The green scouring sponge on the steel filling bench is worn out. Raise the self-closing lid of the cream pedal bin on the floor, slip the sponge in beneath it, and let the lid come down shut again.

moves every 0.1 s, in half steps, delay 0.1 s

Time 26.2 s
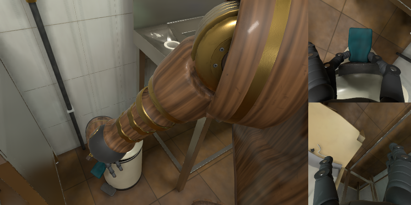C544 R737637411500600500403500524126t500425645i523574647m500574647r477574647e696582336 L455716368490598486418500558038t500528645i523400632m500472648r477400632e481601316

L518416527511500491500t500490498
L522418532515500489500t500490497
L525422538517500487500
L527426542521502484500t500492498
L530432546523502484500t500494499
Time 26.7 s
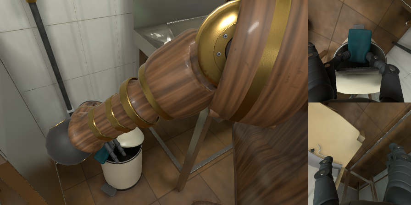C544 R737637411500600500403500524126t500425645i523574647m500574647r477574647e697582336 L460694376498600497418500557033t500523644i523400632m500472648r477400632e464585309

L530440546523500482500t500497500
L525452540521500484500t500499501
L516466529515500491500t500502501
L507480518510500495500t500503501
L503492508t500503501
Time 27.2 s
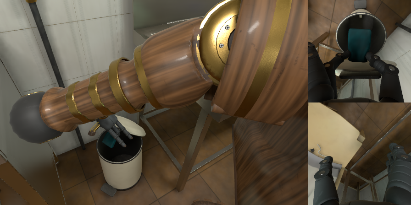C544 R737637411500600500403500524126t500425645i523574647m500574647r477574647e697582336 L467680387511598515418500557034t500524645i523400632m500472648r477400632e454570311

Lt500502500
Lt500499499
Lt500496497
Lt500502498m500497499
Lt500505499m500493501
Lt500509501m500493501
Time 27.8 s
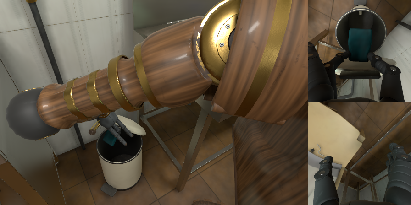C544 R737637411500600500403500524126t500425645i523574647m500574647r477574647e697582336 L467679388512598517418500557038t500527645i523400632m500472647r477400632e454569311

Lt500510501m500493501
Lm500494500
Lt500504502m500494500
Lt500499502m500495500
Lt500495502m500495500
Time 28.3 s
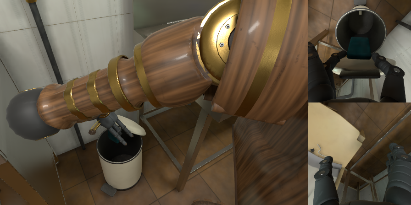C544 R737637411500600500403500524126t500425645i523574647m500574647r477574647e697582336 L467679388512598517418500557060t500538646i523400631m500461648r477400631e454569311

Lt500492500m500495499
Lt500489499m500496499
Lt500491498m500496499
Lt500494498m500495499
Lt500499498m500495499
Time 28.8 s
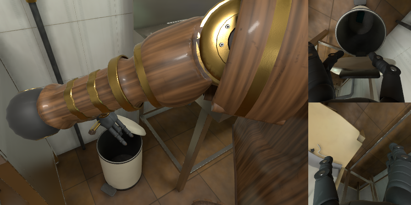C544 R737637411500600500403500524126t500425645i523574647m500574647r477574647e697582336 L467679388512598517418500557058t500530647i523400631m500454648r477400631e454569311

Lt500504498
L495508490496500502500t500506499
L488520479490500507500t500508500
L479538465483502513500t500507501
L473554456477500518500t500505502
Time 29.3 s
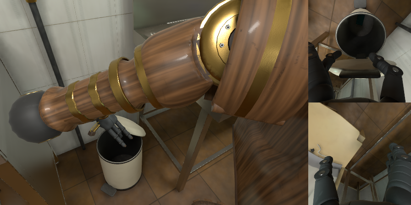C544 R737637411500600500403500524126t500425645i523574647m500574647r477574647e697582336 L466681386510599514418500557065t500532645i523400631m500449647r477400631e455571310

L472564454477500518500t500501502
L475568456477500516500t500498501
L477570462481500513500t500494501
L479572465483500513500t500492500
L482576471487500511500t500491499
